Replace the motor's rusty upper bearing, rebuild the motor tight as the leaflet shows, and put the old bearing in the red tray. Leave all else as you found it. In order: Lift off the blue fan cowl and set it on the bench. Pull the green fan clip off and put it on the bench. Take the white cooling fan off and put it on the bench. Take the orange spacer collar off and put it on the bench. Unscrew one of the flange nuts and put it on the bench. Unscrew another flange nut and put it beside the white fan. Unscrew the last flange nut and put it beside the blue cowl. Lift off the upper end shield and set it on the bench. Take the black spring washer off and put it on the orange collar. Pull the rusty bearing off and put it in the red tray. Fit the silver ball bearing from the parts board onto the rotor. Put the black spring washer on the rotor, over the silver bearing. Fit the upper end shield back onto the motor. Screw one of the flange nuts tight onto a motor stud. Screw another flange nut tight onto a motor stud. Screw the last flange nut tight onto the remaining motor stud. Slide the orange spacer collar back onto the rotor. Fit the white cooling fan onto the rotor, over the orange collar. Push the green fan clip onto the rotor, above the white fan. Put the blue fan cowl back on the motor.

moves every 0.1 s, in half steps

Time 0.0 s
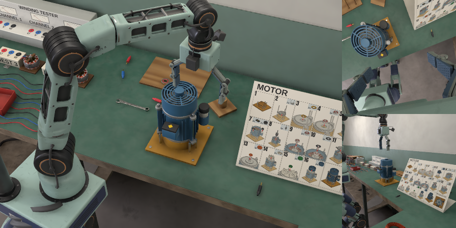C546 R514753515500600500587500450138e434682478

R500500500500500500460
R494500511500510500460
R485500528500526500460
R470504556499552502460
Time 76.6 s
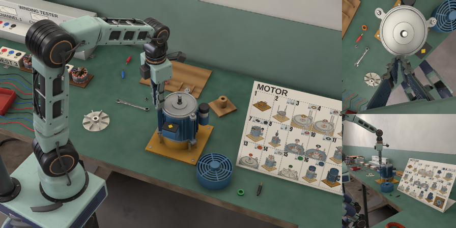C546 R482786540500600501562501422009e425681483

R499500497500384500500
R499500497500382500500
R499500497500384500500
R499500497500384500500
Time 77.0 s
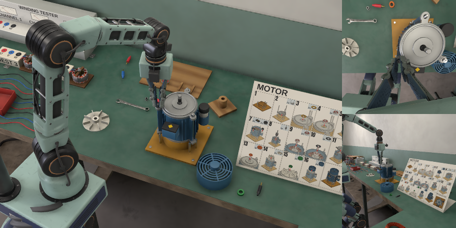C546 R482786540500600501600500498009e425681483

R499500497500382500500
R499502497500384500500
R501502498500386500500
R501502498500398500500
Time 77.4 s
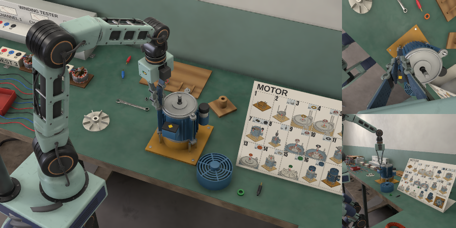C546 R482786540500600500564500577009e425681483

R501502498500416500510
R501502498500452500507
hold
R500500500500498500500
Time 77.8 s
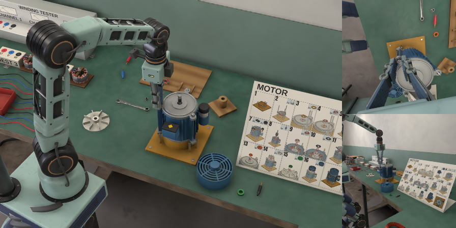C546 R482786540500600500530500595016e425681483

hold
hold
R500500500500536500500
R500500500500572500500
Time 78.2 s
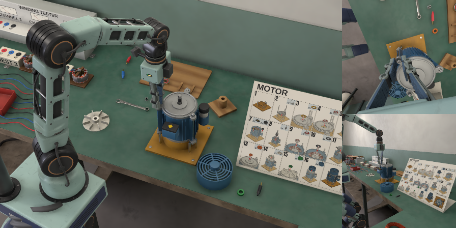C546 R482786540500600500546500589016e425681483

R501500498500598500500
R501500498500612500500
R500500500500614500500
R500500500500616500500
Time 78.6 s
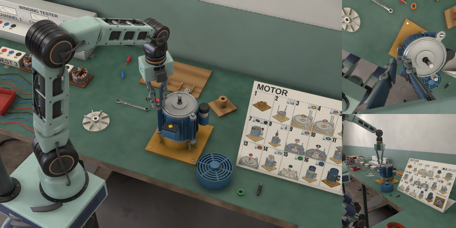C546 R482786540500600501596500526016e425681483

R500500500500618500500
R500500500500620500500
R500500500500616500500
R500500500500616500500
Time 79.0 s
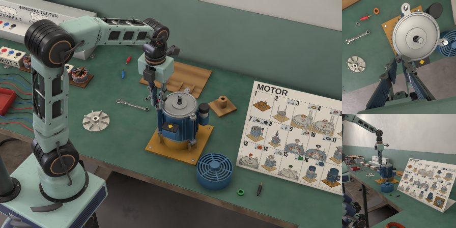C546 R482786539500600501581500441016e424681483

R500500500500618500500
R500500500500616500500
R500500500500618500500
R500500500500616500500
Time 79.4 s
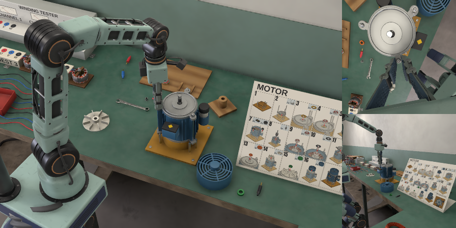C546 R482786539500600500505500400016e424681483

R500500500500618500500
R500500500500618500500
R500500500502618501500
R500500500502616501500
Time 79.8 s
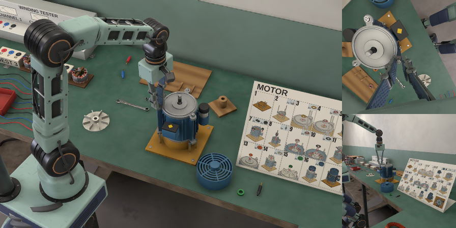C546 R482786539500600501426501433016e424681484

R500500500500604500500
R500500500500584500484
R500500500500550500500
hold
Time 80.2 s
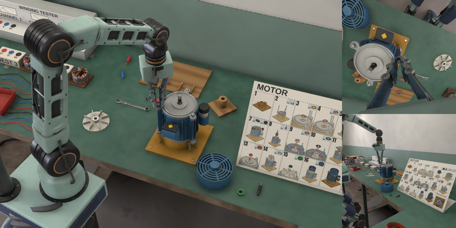C546 R482786539500600501402500478010e424681484

hold
hold
hold
R500500500500494500500
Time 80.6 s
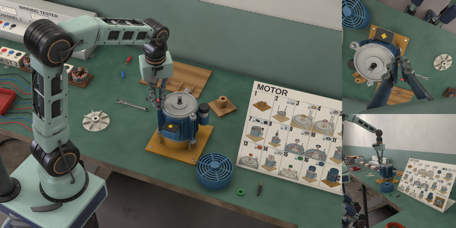C546 R482786539500600501403501478009e423681484

R500500500500466500500
R500500500500432500500
R500500500500406500500
R500500500500390500500
